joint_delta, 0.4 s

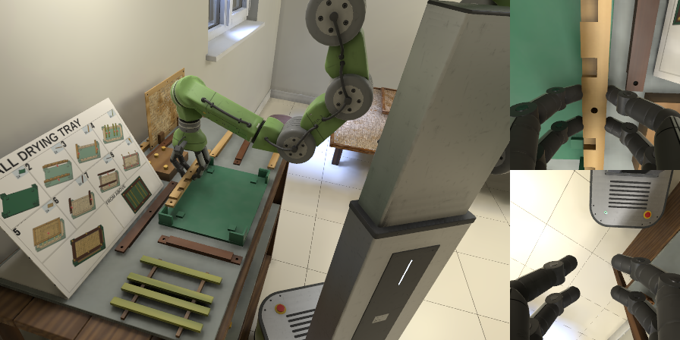R joints -4 -61 35 134 128 137 38, 192 -189 126, 0 0 -100, -7 100 0, 33, tips 18 -25 147, 18 24 147, -18 24 147, -18 -24 147. L joints 57 -23 43 88 128 139 -51, 263 470 78, 2 -1 -100, 51 86 0, 17, tips 18 16 146, 18 -18 146, -18 -17 146, -18 16 145. Torso joints 801. Base. Camera -571 573 665, 78 -29 -56, -28 -95 10

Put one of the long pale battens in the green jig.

R500500500500500500500499t500500499i500500500m500500500r500500500 L524495492501507482484485t500476488i500534481m500533482r500469484 B500500500
